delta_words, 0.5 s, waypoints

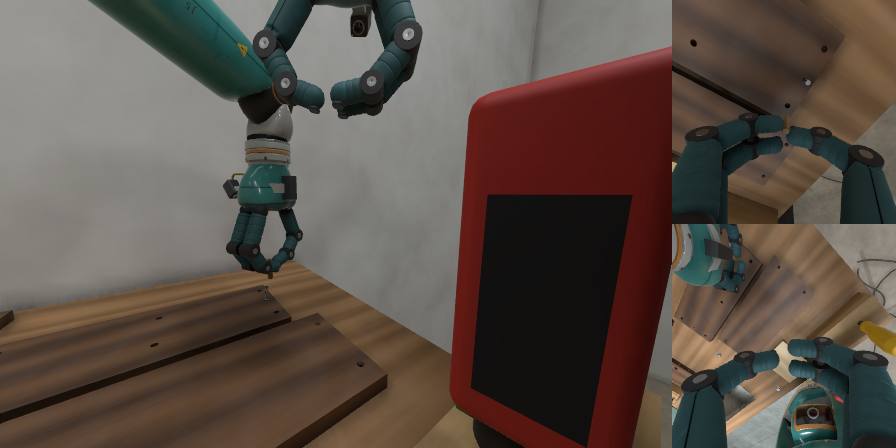R -6 -62 186, -13 99 -2, 97 13 -19, 7, tips 0 -13 130, 12 11 130, -12 12 131. L -92 111 314, 0 100 0, 46 0 89, 2, tips 0 11 129, 12 -9 130, -12 -8 130. Base. Camera 196, 0 14 99, 100 0 0

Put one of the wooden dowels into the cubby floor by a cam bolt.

R right 20 up 16 near 12 tipaway 1 tipright 8 close 1t500500500i500500500m500500500 L right 4 down 26 away 6 tipaway 1t500499500i500501500m500500500 B500500500
